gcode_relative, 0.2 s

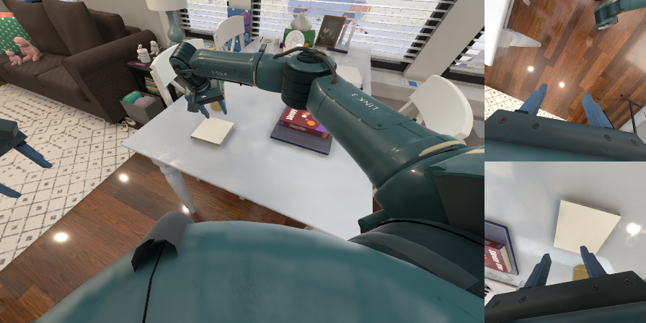R 628 -115 106, 19 -31 -93, 29 93 -24, 56. L 462 349 156, -1 0 -100, -88 47 0, 68. Camera 101 -26 473, 59 -21 -78, -34 -94 0

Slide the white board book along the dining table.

T1 G91 G1 X12.9 Y4.4 Z-11.8 A5.7 B-2.5 C-10.7 S59.8
